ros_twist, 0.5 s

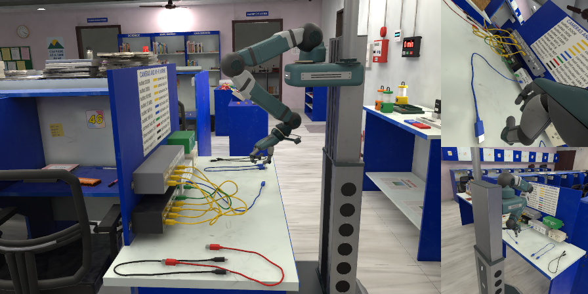R 265 82 93, 26 -3 -96, 86 47 22, 18, tips 17 24 106, 17 70 108, 7 43 74. Base. Camera 304 1572 546, 8 -97 -24, -100 -8 -3

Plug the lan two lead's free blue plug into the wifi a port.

twist: {linear: {x: -0.028, y: -0.047, z: -0.087}, angular: {x: 0.82, y: 0.42, z: -1.23}}
gripper: {position: 0.018}
thumb: {thumb_x: 0.000, thumb_y: 0.000, thumb_z: 0.000}
index: {index_x: 0.000, index_y: 0.000, index_z: 0.000}
middle: {middle_x: 0.000, middle_y: 0.000, middle_z: 0.000}
cmd_vel: {linear: {x: 0.000, y: 0.000}, angular: {z: 0.000}}
